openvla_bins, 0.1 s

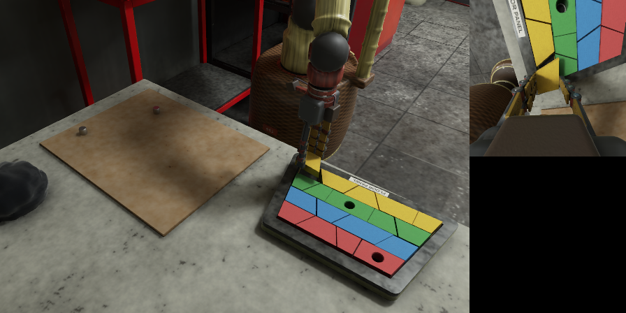R 189 -4 990, -3 77 63, -69 45 -57, 50. Base. Camera 709, 2 -77 -64

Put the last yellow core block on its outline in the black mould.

129 129 128 129 123 124 86 128 128 128
